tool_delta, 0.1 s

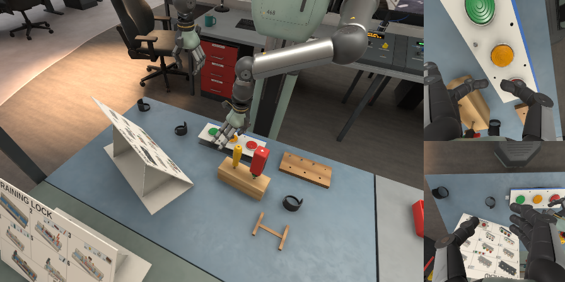R -84 442 820, 0 100 0, 92 -1 -38, 56, tips 0 -38 145, 23 36 147, 0 36 147, -23 36 146. L 114 659 643, -1 100 0, 83 1 56, 19, tips 0 19 129, 23 -98 133, 0 -17 130, -23 -98 133. Base. Camera 759, 2 73 68, 100 -2 0

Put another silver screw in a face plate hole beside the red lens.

R500501500500500500499t500500500i500501500m500500500r500500500 L457540497499501539501t500500500i500497497m500500500r500496496 B500500500
